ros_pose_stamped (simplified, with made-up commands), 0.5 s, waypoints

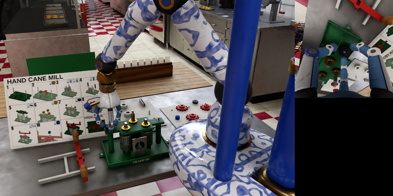R 394 271 142, 2 2 -100, 96 -29 1, 37, tips 0 -27 147, 23 13 147, -23 14 147. Base. Camera -417 630 689, 75 -49 -44, -55 -83 -1
pose: {position: {x: 0.3938, y: 0.2711, z: 0.1417}, orientation: {x: -0.803, y: -0.595, z: -0.013, w: 0.003}}
gripper: {position: 0.0372}
thumb: {thumb_x: 0.0000, thumb_y: -0.0267, thumb_z: 0.1466}
index: {index_x: 0.0231, index_y: 0.0130, index_z: 0.1466}
middle: {middle_x: -0.0229, middle_y: 0.0135, middle_z: 0.1466}
base: {forward: 0.0000, left: 0.0000, turn_left: 0.000}

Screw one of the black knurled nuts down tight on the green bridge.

pose: {position: {x: 0.3953, y: 0.2697, z: 0.1428}, orientation: {x: -0.342, y: -0.940, z: -0.005, w: 0.008}}
gripper: {position: 0.0368}
thumb: {thumb_x: 0.0000, thumb_y: -0.0262, thumb_z: 0.1468}
index: {index_x: 0.0230, index_y: 0.0129, index_z: 0.1467}
middle: {middle_x: -0.0229, middle_y: 0.0136, middle_z: 0.1465}
base: {forward: 0.0001, left: 0.0001, turn_left: 0.000}
